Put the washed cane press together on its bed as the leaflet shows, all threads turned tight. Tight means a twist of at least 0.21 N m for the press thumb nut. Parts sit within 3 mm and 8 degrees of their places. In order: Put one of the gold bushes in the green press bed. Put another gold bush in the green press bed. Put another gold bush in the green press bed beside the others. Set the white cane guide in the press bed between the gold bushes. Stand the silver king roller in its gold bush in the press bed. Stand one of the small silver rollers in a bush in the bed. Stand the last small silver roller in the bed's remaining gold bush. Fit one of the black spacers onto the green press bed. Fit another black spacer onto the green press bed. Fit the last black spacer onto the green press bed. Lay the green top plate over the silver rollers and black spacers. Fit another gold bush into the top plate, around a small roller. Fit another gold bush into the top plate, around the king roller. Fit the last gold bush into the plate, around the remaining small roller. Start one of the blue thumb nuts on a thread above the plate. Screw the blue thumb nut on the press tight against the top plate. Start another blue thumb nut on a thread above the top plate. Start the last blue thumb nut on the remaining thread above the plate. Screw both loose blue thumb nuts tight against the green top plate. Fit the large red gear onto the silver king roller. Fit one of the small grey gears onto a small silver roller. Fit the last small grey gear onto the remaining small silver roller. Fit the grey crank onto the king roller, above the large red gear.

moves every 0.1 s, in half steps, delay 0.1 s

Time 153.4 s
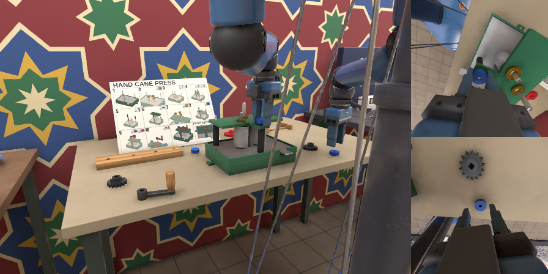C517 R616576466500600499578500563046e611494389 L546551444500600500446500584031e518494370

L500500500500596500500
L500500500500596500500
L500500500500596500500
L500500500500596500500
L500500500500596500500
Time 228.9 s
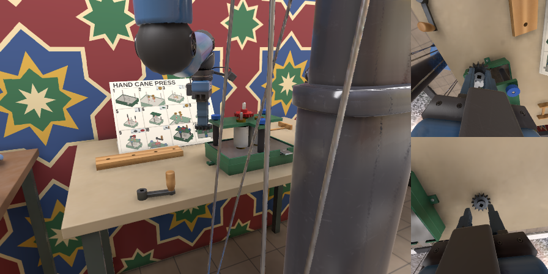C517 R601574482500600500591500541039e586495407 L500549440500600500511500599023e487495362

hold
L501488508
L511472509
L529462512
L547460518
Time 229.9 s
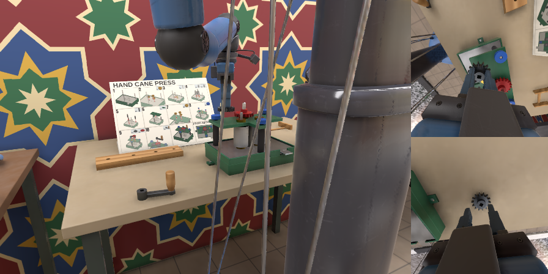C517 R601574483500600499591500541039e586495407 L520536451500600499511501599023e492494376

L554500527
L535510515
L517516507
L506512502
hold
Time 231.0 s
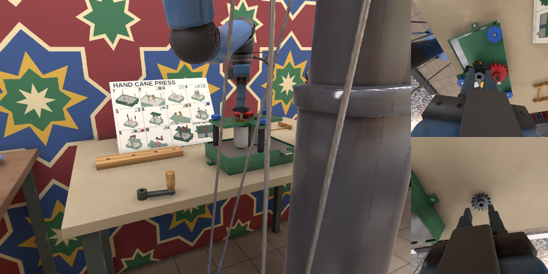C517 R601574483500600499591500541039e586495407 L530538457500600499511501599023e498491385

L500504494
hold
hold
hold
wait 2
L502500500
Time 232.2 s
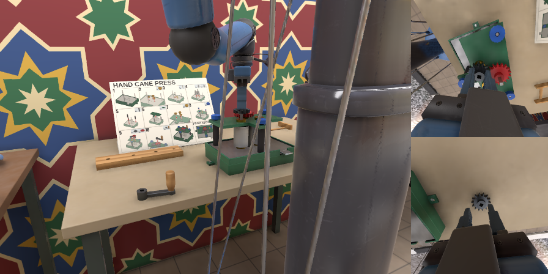C517 R601574483500600499591500541039e586495407 L531540456500600499511501599023e497492384

L500508500
L500508500
L500508500
L500508500
L500508498
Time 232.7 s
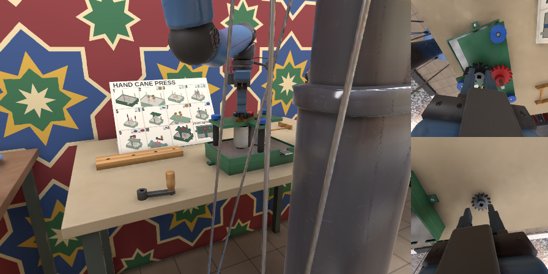C517 R601574483500600500591500541039e586495407 L531543456500600500511500599023e497492384

L500508498
L500510500
L500508500
L500504500
hold
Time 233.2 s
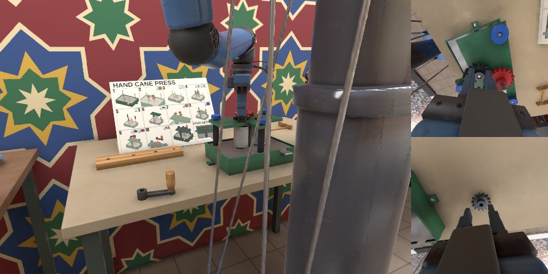C517 R601574483500600500591500541039e586495407 L531545456500600500511500599023e497492383

hold
L500498500
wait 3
R504510500 L500500500500500500511
R506520502
R504528504
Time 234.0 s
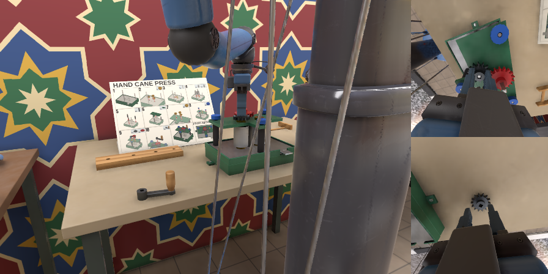C517 R601576483500600499591500541039e586495407 L531545456500600500511500599023e497492383

R502532502
R502528500
R502520500502500500500
R500510500
hold
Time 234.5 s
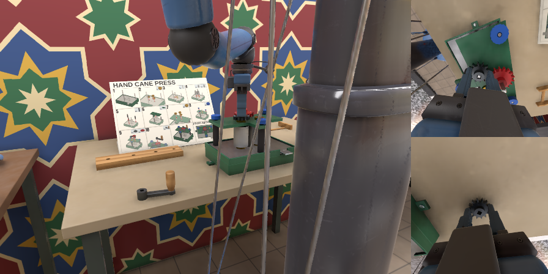C517 R602583483500600500591500541039e587495410 L531545456500600500511500599034e497492383

hold
R500500500500500500461
R500500500
hold
hold
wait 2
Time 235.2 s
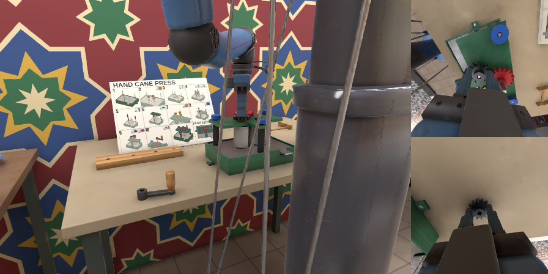C517 R602583483500600500591500541027e587495410 L531545456500600500511500599034e497492383

hold
hold
R500496500 L500496500
R498482500 L500484498
R496462500 L496474496500504500500
R490438495 L483474483500510500500
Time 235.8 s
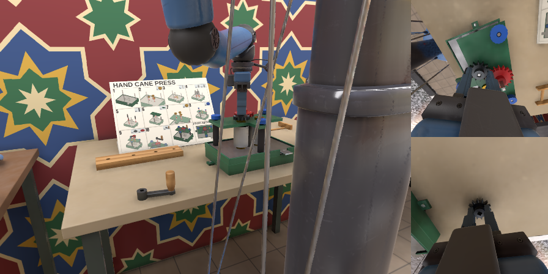C517 R602580483500600500591500541023e586495410 L531543456500600500511500599034e497492383

R483420493 L466480469500516500503
R467410485 L446490451500524500500
R451408480 L431500440500530500506
R438414475 L423508433498534502500
R428424472 L421512433500536502500
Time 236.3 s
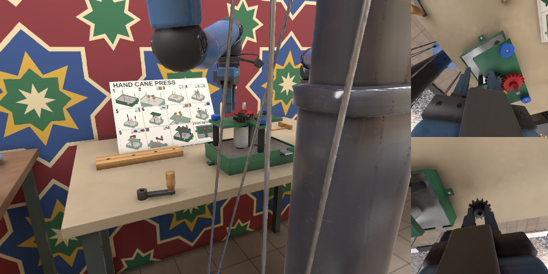C517 R593558480500600500591499541023e585495401 L518540444500600500532500595040e491494372

R420434469 L421516433500536500500
R416440469 L421518433500534500500
R412446467 L423518433500534502500
R408452466 L421520431500536502500
R409458464 L421520433500536502500
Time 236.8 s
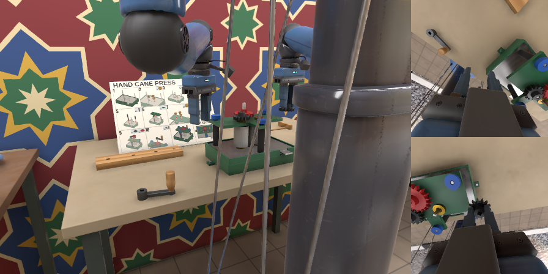C517 R571541471501600501591499541023e587495394 L496545426500600500562500579040e485494349

R409464464 L421520433500536500500
R418478469 L423522433500536500500
R432496474 L423526433500536502500
R455512484 L423532435500536502500
R477522492 L427536440500534502500
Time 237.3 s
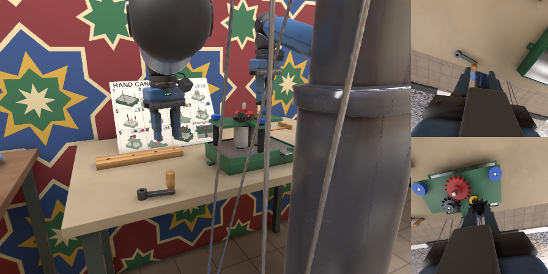C517 R549535463501600500591499541023e590495396 L474551407501600500585499553040e494490331

R490518497 L436540447500532502500
L447544458500528502500
L466542473500522502500
L481534486500514502500
L490518495
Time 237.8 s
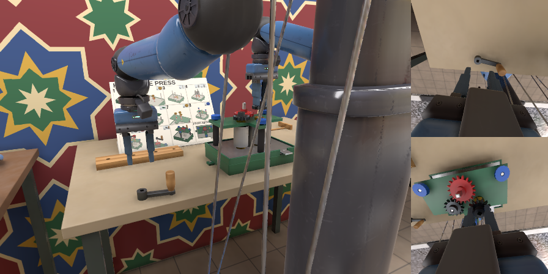C517 R547538462500600500591500541023e591495397 L461562396500600501595500530040e508488333

R500498500 L496506498498502502500
hold
L500500500500500500500
hold
hold
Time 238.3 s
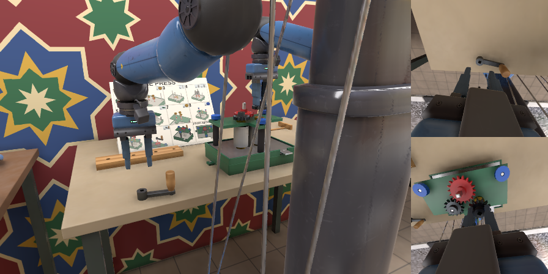C517 R547538462500600500591500541023e591495397 L460564395500600500596500528040e508488333

hold
R498500502
R498504502
R498506502
R500508500
R500508500
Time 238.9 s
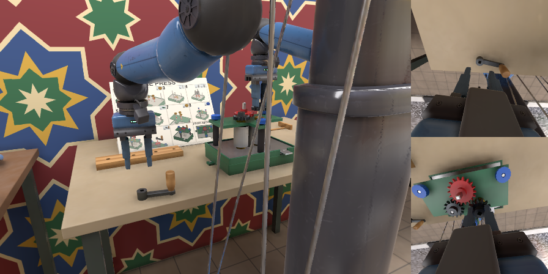C517 R547540463500600500591500541023e590495397 L460564395500600500596500529040e508488334

R500510500
R500508500
R500508500
R500508500
R500510500
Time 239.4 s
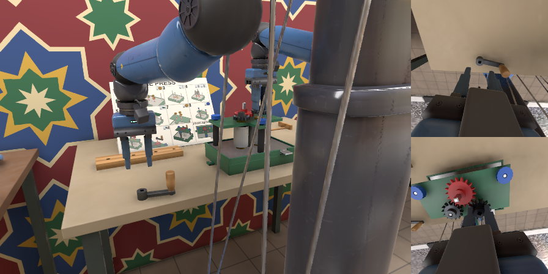C517 R547542463500600500591500541023e591495397 L460564395500600500596500529040e508488334

R500510500
R500508498
R498508500
R498508500
hold
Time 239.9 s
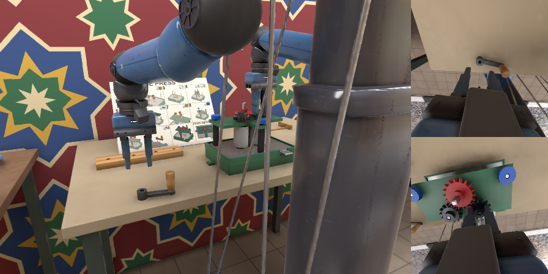C517 R547545463500600500591500541023e591495396 L460564395500600500596500529040e508488334

hold
R500502500500500500510 L500514502
L500532502
L500544500
L500548500
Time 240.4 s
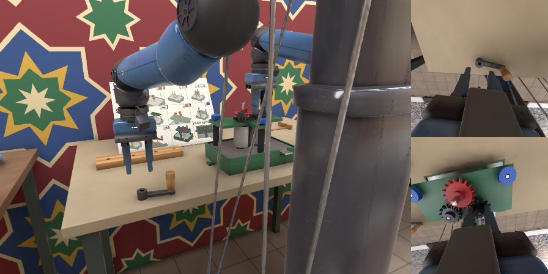C517 R547546463500600500591500541024e591495396 L460568395500600500596500529040e508489334

L500550502
L500550500
L500542500
L500532500
L500518500
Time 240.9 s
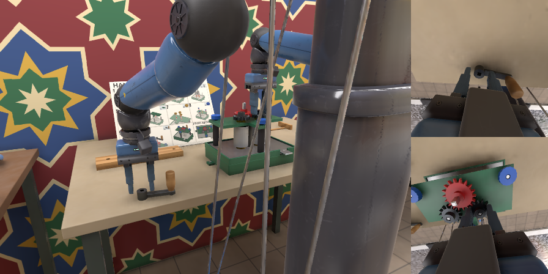C517 R547546463500600500591500541033e591495396 L460581395500600500596500529040e505490337

hold
hold
L502498500500500500460
hold
hold
hold
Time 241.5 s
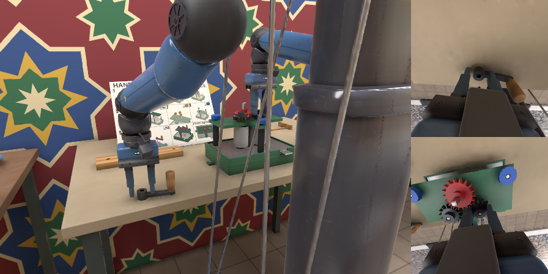C517 R547546463500600500591500541033e591495396 L460583395500600500596500529040e505490338

hold
hold
R500496500 L500498500
R500484500 L500484500
R504472500 L502464502
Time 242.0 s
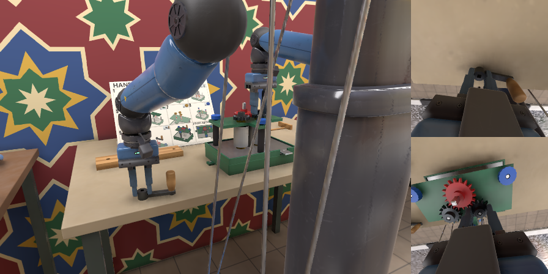C517 R547545463500600500591500541033e591495396 L460582395500600500596500529025e505490338

R517470507 L511444509500498500500
R535476515 L522430520500496500500
R556484523500500502500 L533424535500496498500
R574496530 L546428546500496498500
R585506537 L554434555500496498500
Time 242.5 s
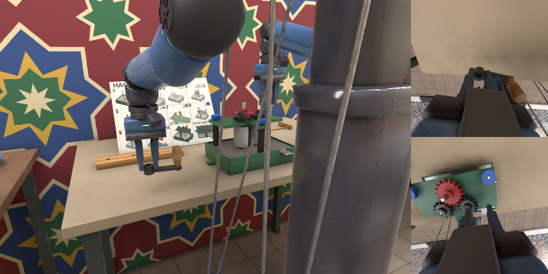C517 R557539467499600500591501541033e590495395 L466565401499600500595501531025e503489332

R589512539 L559440559500496498500
R591514540500500498500 L563448563500496498500
R593516540 L567454568500496498500
R593518540 L569456568500496498500
R589520538 L568458570500496498500
